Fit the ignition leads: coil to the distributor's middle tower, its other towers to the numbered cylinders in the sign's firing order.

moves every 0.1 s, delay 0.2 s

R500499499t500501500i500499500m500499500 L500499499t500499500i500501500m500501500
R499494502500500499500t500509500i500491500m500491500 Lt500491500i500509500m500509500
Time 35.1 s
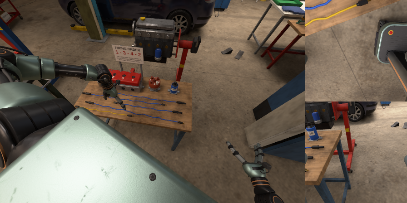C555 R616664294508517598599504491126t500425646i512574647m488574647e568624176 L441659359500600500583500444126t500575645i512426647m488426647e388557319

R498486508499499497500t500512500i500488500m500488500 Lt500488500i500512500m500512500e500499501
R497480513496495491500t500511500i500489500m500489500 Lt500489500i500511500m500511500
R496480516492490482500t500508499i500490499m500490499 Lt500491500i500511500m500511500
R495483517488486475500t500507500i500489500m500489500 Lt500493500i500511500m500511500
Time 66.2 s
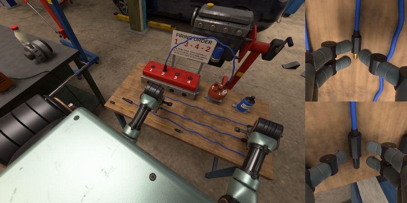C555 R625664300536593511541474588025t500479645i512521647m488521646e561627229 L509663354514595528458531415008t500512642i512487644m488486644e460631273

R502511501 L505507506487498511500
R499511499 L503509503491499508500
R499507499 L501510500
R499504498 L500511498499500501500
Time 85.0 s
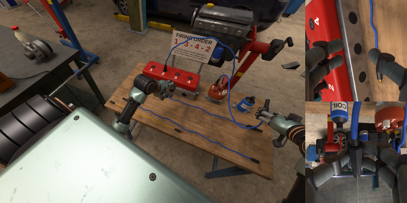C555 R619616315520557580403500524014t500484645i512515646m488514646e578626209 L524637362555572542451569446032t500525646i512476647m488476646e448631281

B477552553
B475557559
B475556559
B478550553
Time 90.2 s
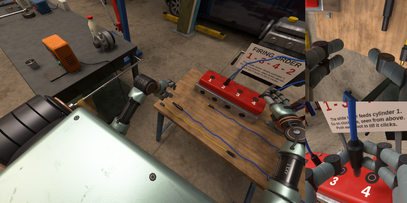C555 R642618343521519596595518475013t500484644i512515646m488514646e583622223 L524637362555572542451569446032t500525646i512476647m488476646e448631281

R505507513495498495500t500529484i500474487m500477489
R502505508t500524488i500478490m500482492
R500502504
hold
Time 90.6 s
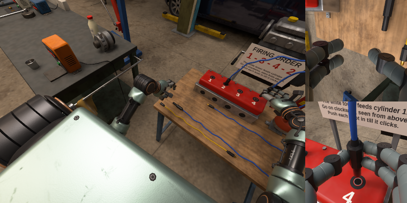C555 R646622349519531593598500480013t500484644i512515646m488514646e587617232 L524637362555572542451569446032t500525646i512476647m488476646e448631280

R499499499
hold
hold
hold
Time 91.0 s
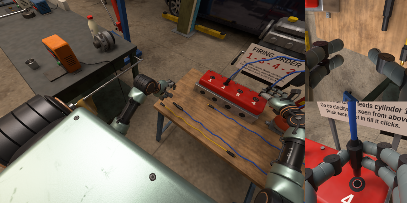C555 R646623351520531593598500479014t500484645i512515646m488514646e587616234 L524637362555572542451569446032t500525646i512476647m488476646e448631280

R499502499497500501500
R500505499495500501500
R500507500495500501500
R499508500497500501500
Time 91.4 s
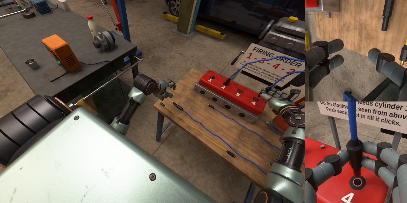C555 R646624351520532593598500479014t500484645i512515646m488514646e587616234 L524637362555572542451569446032t500525646i512476647m488476646e448631281

R499508499498500501500
R499509499
R499508499
R499507499
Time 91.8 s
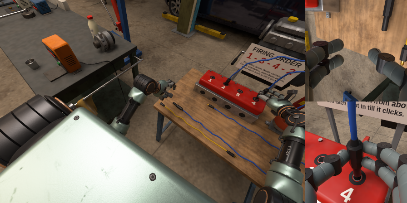C555 R646628351519538591598501479014t500484645i512515646m488514646e587616235 L524637362555572542451569446032t500525646i512476647m488476646e448631280

R499505499
R499505499
hold
hold
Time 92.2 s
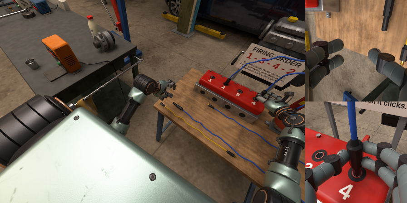C555 R646631351519538591598501479014t500484645i512515646m488514646e586616235 L524637362555572542451569446032t500525646i512476647m488476646e448631280

hold
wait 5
R499506499
R499513499
R499518499
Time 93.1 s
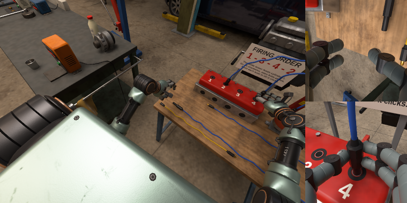C555 R646632351519538591598500479014t500484645i512515646m488514646e586616235 L524637362555572542451569446032t500525646i512476647m488476646e448631280

R499521498t500528485i500476488m500479490
R500520500t500531482i500473486m500476488
R500524499t500534479i500471484m500473486
R500526499t500535478i500472486
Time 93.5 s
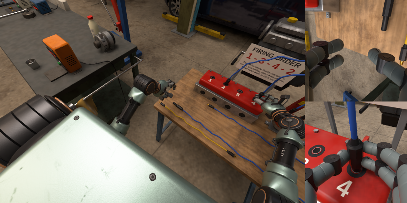C555 R647635352520536591598500479013t500484644i512515646m488514646e587616236 L524637362555572542451569446032t500525646i512476647m488476646e449631281

R499527499
R500518501
R500515500
R500510499
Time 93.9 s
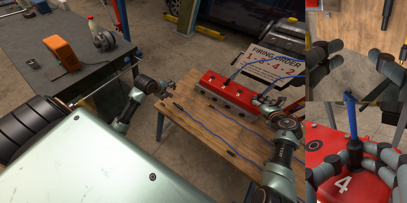C555 R647639352520536591598500479013t500484644i512515646m488513645e587616236 L524637363555572542451569446032t500525646i512476647m488476646e450631282

R500504499
R500500499
R500496498
hold
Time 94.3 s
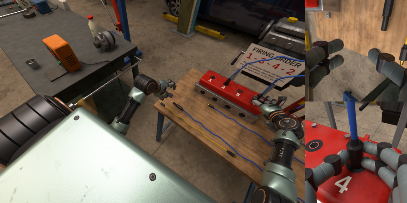C555 R647639351519537591598500479013t500484644i512515646m488513645e586616236 L524637362555572542451569446032t500525646i512476647m488476646e449631281

R500497499
R499502499
R499506499
R500504499
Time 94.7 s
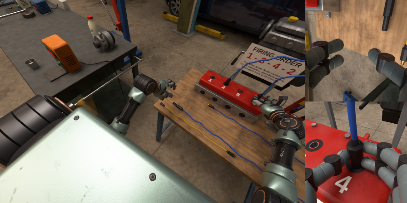C555 R646638350519538591598500479013t500484644i512515646m488513646e586616235 L524637362555572542451569446032t500525646i512476647m488476646e449631280

R500502499
hold
hold
hold
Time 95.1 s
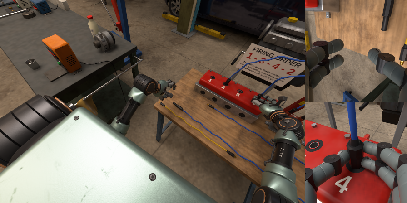C555 R647639351519537591598500479013t500484644i512515646m488513646e586616235 L524637362555572542451569446032t500525646i512476647m488476646e449631281

Rt500527485i500478490m500479490
R500501499t500510496i500492497m500492497
R500500499t500499500i500501500m500501500
R499499499t500498500i500502500m500502500
R499498499t500497500i500503500m500503500
R499497498t500497500i500504500m500504500
R497492490t500494500i500506500m500508500 L498500499
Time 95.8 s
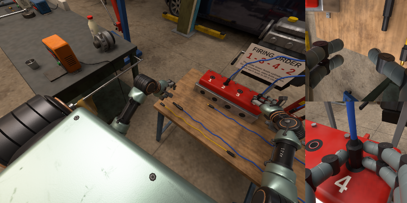C555 R646638351519538591598500479018t500481645i512517646m488515646e586616235 L524637362555572542451569446032t500525646i512476647m488476646e449631281

R494488480501501501500 L498501498
R489486469506504507500t500497501m500505501 L497502498
R483488463512507515500i500502501 L497503498500500501500
R479492464518510524500 L496505498
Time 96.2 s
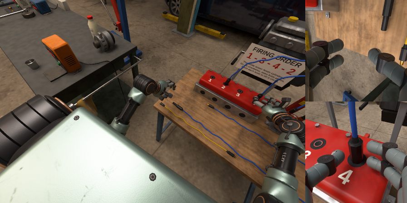C555 R645636347519538591598501479028t500476645i512522646m488521646e585618231 L523637362555572542451569446032t500525646i512476647m488476646e448631280

R479494471522512529500 L496506497500499501500
R481496476524513533500 L495507498500499502500
R485496478524512533500 L495506499500499502500
R490496478524512534500 L496506499500499502500
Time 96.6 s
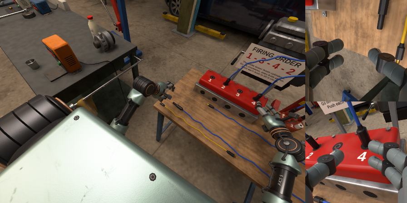C555 R637632333524520595586541470031t500475646i512524647m488524647e579626214 L522640361554573542451568446032t500525646i512476647m488476646e447631280

R494496478523513534500 L496505498500498502500
R497496476523513534500 L497505497500498502500
R499497475523513534500 L496506497500499502500
R501499475523513534500 L496506497499499502500
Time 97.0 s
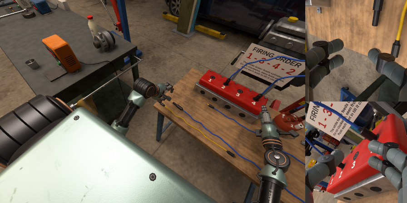C555 R634630324535503593550584479031t500475646i512524647m488524647e570629204 L520642361551574543450567445032t500525646i512476647m488476646e447631278

R502500474523513534500 L496506498499499502500
R504502473522513534500 L497505498500498502500
R505504473522513534500 L497505498500499503500
R504506473523513534500 L496505497500499503500
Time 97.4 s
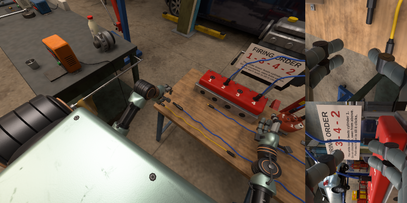C555 R635631313553495585503600504031t500475646i512524647m488524647e562630198 L519645360548576543449565444032t500525646i512476647m488476646e448631276

R503509473522513533500 L496506498500499502500
R502510473523514534500 L496506498500498502500
R501511474523514534500 L496506497500498502500
R500513475523514533500 L496506497499499503500
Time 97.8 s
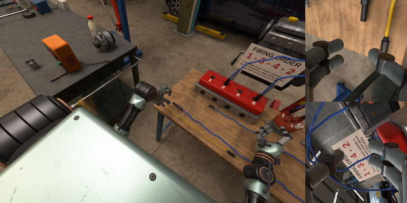C555 R637634302569499572461584538031t500475646i512524647m488524647e554630194 L518648360545578544447563443032t500525646i512476647m488476646e449631274

R498514477523514533500 L496505497499499503500
R495515478523514533500 L496505498500499502500
R493516479523514533500 L496506498500499502500
R490515482523514533500 L496505498500499502500
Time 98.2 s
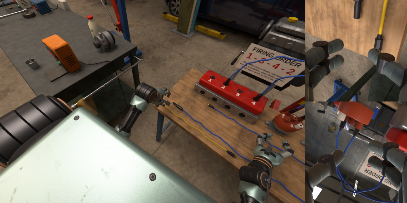C555 R638639293579511561442548566031t500475646i512524647m488524647e548630191 L517650359541580544446561441032t500525646i512476647m488476646e450631272

R487515484523515533500 L496505497500499502500
R484514486522515533500 L496505497500499502500
R482513488521514533500 L496506498500499502500
R479512491521514533500 L496505498499499502500
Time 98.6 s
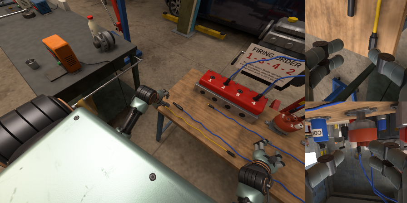C555 R633648285580533550450489586031t500475646i512524647m488524647e543629189 L515653358538581545445559441032t500525646i512476647m488476646e450631270

R477511493520514533500 L496506498499499502500
R473510495519514534500 L496506498500499502500
R470508497517513533500 L496506498500499502500
R467506497515513534500 L497505498500499502500
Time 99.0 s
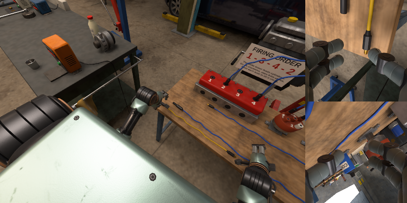C555 R624653281569554548484447583031t500475646i512524647m488524647e540629188 L513656358535582545444557439032t500525646i512476647m488476646e451631269

R464505498513513534500 L498506499
R465504498510511531500 L498506500500500501500
R466504497507509529500 L498505500500500501500
R472505496504507524500 L499504500
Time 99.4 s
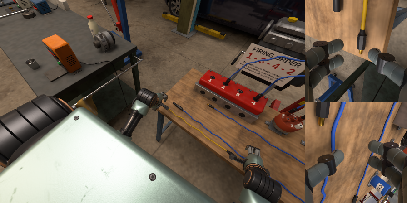C555 R612656281551570550522433571031t500475646i512524647m488524647e538628187 L513658357533583545444555439032t500525646i512476647m488476646e451631267

R478505496502505518500 L500503499
R486506497501503512500
R492506498500501506500 L499500500
L499500500
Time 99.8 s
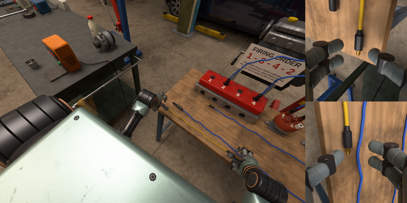C555 R599659280530581551553442562031t500475646i512524647m488524647e538628186 L512660358532583545443555439032t500525646i512476647m488476646e451631267

R499501500500500501500
L500499499
hold
hold
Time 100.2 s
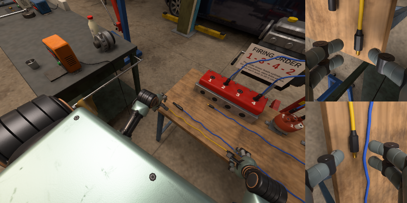C555 R598660280527582550556444562031t500475646i512524647m488524647e539628185 L512661358532583545443555439032t500525646i512476647m488476646e451631267

hold
hold
hold
R500500499
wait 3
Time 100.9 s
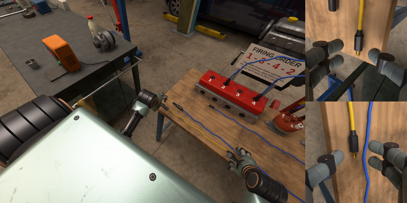C555 R598661280527582550556444562031t500475646i512524647m488524647e539628185 L512661358532583545443555439032t500525646i512476647m488476646e451631267

R500499501496500501500t500504499i500496499m500497499 L500500501498500503500t500498500i500501500
R501500503492501503500t500516494i500488496m500488496 L502501502495499506500t500489497i500508498m500507499
R502502506488501506500t500506499i500495499m500495499 L504502504493499509500t500497500i500503500m500502501
R503504507485502507500t500516494i500487496m500487496 L505503505491499512500t500490497i500508498m500507499
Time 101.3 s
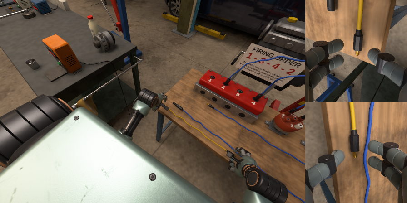C555 R598661280526584548556447563028t500477645i512522647m488522646e540629187 L513661358530585544442552438030t500524646i512476647m488476646e452631268

R504504508484502508500t500493503i500504502m500504502 L505503506490499513500t500480492i500516495m500516495
R503504508483502508500m500504502 L505503506489499513500t500503501i500499501m500501500
R503503507483502508500 L505504505489499513500
R503504507483502508500 L505504505490499513500i500491503m500492503
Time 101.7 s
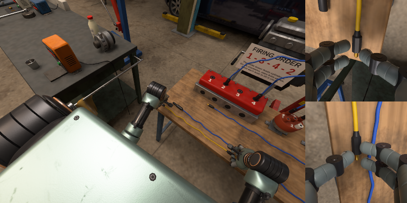C555 R599663282519593532562464570007t500489642i512513644m488513644e544631201 L514662360517592534437537432011t500513643i512485645m488483645e463631275

R504505507484502508500 L505506505490499513500
R503507507485501507500 L504507505491499512500
R502509505489501505500 L503509503494499508500
R500511502 L501510501
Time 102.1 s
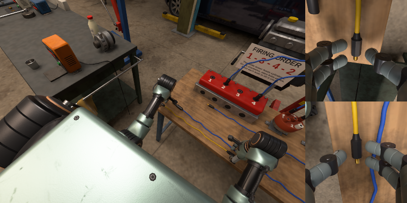C555 R600665285508599508566488574024t500479645i512520647m488519647e551630217 L515665362499598520433514427023t500521645i512481646m488481646e473627285

R499510499 L499509499
R499507498500500500500 L498506498500500500500
R500504499 L499504499
hold
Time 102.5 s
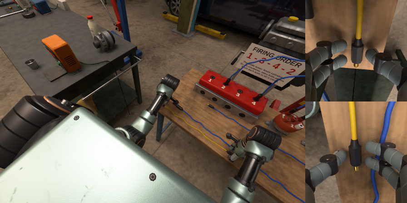C555 R600669286504600498567499574024t500479645i512520647m488519647e554629222 L516669362492599515433505426024t500521646i512480647m488481647e476625289

R500500500
Rt500501500
Rt500504500i500496500m500496500 Lt500496500i500504500m500504500
Rt500505500i500495500m500495500 Lt500495500i500505500m500505500
Rt500505500 L500501499t500495500
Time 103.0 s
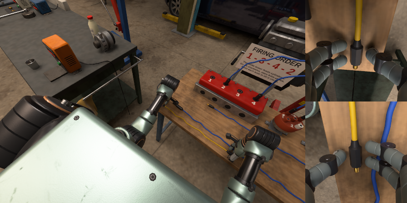C555 R601670286504600498567499574024t500478645i512520647m488519647e555629223 L516670363491599514433505426024t500521646i512480647m488481647e476625290

Rt500505500i500495500m500495500 Lt500495500i500505500m500505500
Rt500505500i500495500m500495500 Lt500495500i500505500m500505500
Rt500501500i500495500m500498500 Lt500499500i500505500m500505500
Rt500514494i500490496m500490496 Lt500492497i500506498m500505498
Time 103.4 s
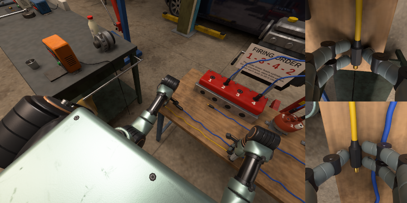C555 R601670286504600498567499574015t500483646i512515647m488515647e555629223 L516670363491599515433505426014t500517646i512485647m488486647e477625290

Rt500528485i500480490m500479490 L500502500t500478488i500516492m500516492
R499499499t500537475i500472484m500471484 L499500499t500465478i500525486m500525486
R499491499t500536476 L499492499t500464476i500528485m500527485
R499481501501500500500t500535477i500471484m500471484 L499482499500500499500t500467479i500527486m500526486
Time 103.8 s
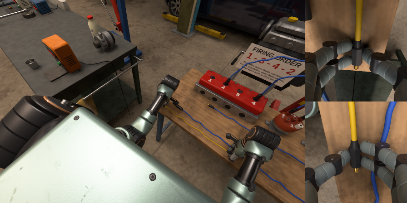C555 R601670286504600498567499574011t500485645i512513646m488513646e555629223 L516670363492599515433505426010t500515645i512487646m488488646e476625290

R498472507507499501500t500534478 L503469501501498495500t500473485i500523489m500522489
R497470514513498503500 L506464501503496490500t500476487i500521490m500520490
R496473520518497506500 L509465504504494483500
R495477524522496508500 L512470506505492478500
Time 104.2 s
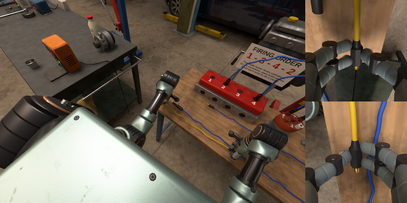C555 R600663288503600504567495574010t500486644i512513646m488513646e555629223 L517662363496599515435509425009t500514644i512487646m488488646e476625290

R494475524524496510500 L513472509505490476500
R494472521523496512500 L512472508504490476500
R494468517520496513500 L510472506503492477500
R494468514518496513500 L509474505502493479500
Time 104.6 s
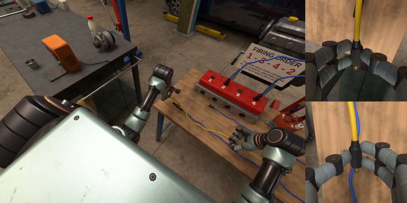C555 R598652298491594533564480574010t500486644i512513646m488513646e562629219 L523650366522595523450531419009t500514644i512487646m488488646e471626291

R494472512514497511500 L507478503501494483500
R495478510511498509500 L506482502500495486500
R496484508507499506500 L504486501500497491500
R498490505504499503500 L502490501500499495500
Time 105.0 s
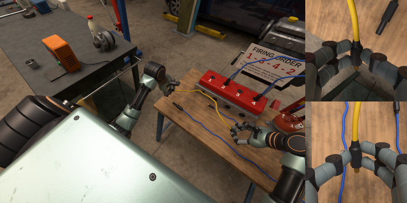C555 R596640305475581552565474572010t500486644i512513646m488513646e574628212 L527640368544585529468544416009t500514644i512487646m488488646e461627294

R498494502 L501494500
hold
hold
L500499499
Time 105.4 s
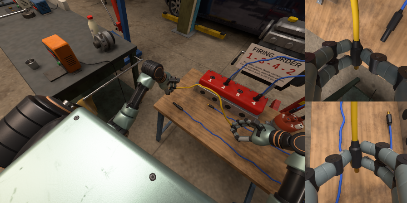C555 R595637307471577556565473571010t500486644i512513646m488513646e577627212 L528636369549582529473546415009t500514644i512487646m488488646e458627295

hold
B500495499
B501486497
B502475494
B503465492
B503455490
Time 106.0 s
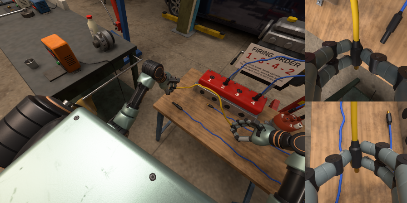C555 R595637306471578556565473571010t500486644i512513646m488513646e578627210 L528637369549582529473546415009t500514644i512487646m488488646e461627294

B504447489
B504440487
R500499499 B505436485
B505431484
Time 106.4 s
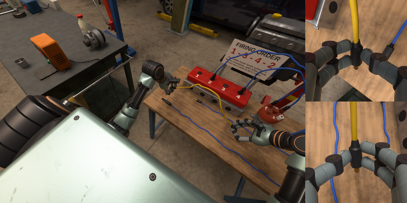C555 R595637306471578556565473571010t500486644i512513646m488513646e577627211 L529636368549582529473546415009t500514644i512487646m488488646e459627295

B505427483
Lt500476488i500522489 B504427484
B504428484
Rt500533479i500470483m500470483 B505430484
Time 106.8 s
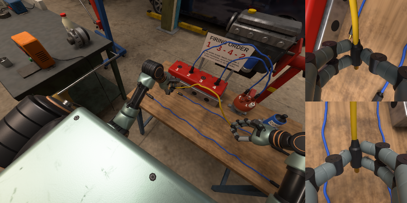C555 R595637306471578556565473571010t500486644i512513646m488513646e580627209 L528637369549582529473546415009t500514644i512487646m488488646e463627293

B505434485
B504440486
B504445488
B503455490
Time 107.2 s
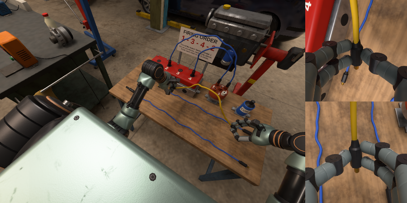C555 R595637307471577556565473571010t500486644i512513646m488513646e576627213 L528636369549582529473546416009t500514644i512487646m488488646e458627296

B503463492
B502473494
B501483496
hold
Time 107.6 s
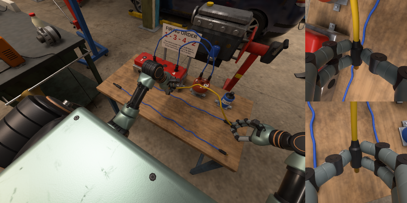C555 R594637307470577556565473571010t500486644i512513646m488513646e575627213 L528636369549582529473546416009t500514644i512487646m488488646e457627296

hold
hold
hold
hold
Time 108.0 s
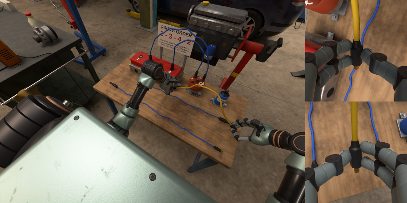C555 R595637307471577556565473571010t500486644i512513646m488513646e576627212 L528636369549582529473546416009t500514644i512487646m488488646e458627296

hold
hold
hold
hold
